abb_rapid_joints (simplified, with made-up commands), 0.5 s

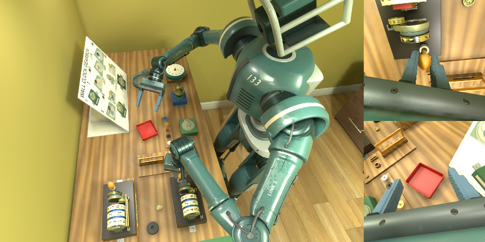R joints 22 60 -37 113 -91 42 -35, 456 -172 117, 40 72 -58, 87 -49 -1, 80. L joints 61 49 -76 122 -110 92 141, 366 173 88, 1 -1 -100, 94 -33 1, 21. Torso joints 464. Base. Camera 448 543 912, -13 -60 -79, -98 18 2
T_ROB_R: MoveAbsJ [21.8,60.1,-36.6,113.3,-91.2,42.0,-35.3], v10, fine, tool0;
T_ROB_R: g_MoveTo 79.7;
T_ROB_L: MoveAbsJ [61.4,49.0,-76.2,121.6,-110.2,91.7,140.5], v10, fine, tool0;
T_ROB_L: g_MoveTo 20.7;
Set_torso [464.4];
Set_base [0.0,0.0,0.0];

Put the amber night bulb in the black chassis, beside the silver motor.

T_ROB_L: MoveAbsJ [60.2,49.2,-75.8,122.0,-111.7,91.2,146.0], v10, fine, tool0;
T_ROB_L: g_MoveTo 18.1;
Set_base [-0.1,0.0,0.0];
